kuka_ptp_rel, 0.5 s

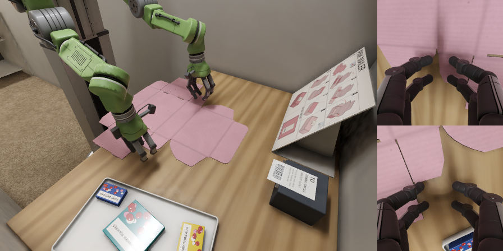R joints 16 -39 94 31 37 -97 29, 456 -270 829, 13 10 -99, 96 -28 10, 43, tips 19 -32 146, 18 27 145, -18 27 145, -18 -28 145. L joints -16 -36 93 32 24 -93 42, 487 92 847, 21 0 -98, -98 5 -21, 25, tips 18 21 147, 18 -20 147, -18 -20 147, -18 20 147. Torso joints 743. Base. Camera 775 -553 1318, -35 64 -68, 87 50 3

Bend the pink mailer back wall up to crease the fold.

R: PTP_REL {A1 4.43, A2 -2.17, A3 1.52, A4 0.89, A5 8.15, A6 2.33, A7 11.62}
R: GRIP(60.1)
L: PTP_REL {A1 -15.46, A2 -7.94, A3 -9.14, A4 21.22, A5 2.74, A6 -14.75, A7 21.28}
L: GRIP(6.0)
L: SET_thumb({thumb_x 0.0, thumb_y 0.4, thumb_z -0.1})
L: SET_index({index_x 0.0, index_y -0.1, index_z -0.4})
L: SET_middle({middle_x 0.0, middle_y -0.1, middle_z -0.4})
L: SET_ring({ring_x 0.0, ring_y -0.2, ring_z -0.4})
SET_torso({t1 5.3})
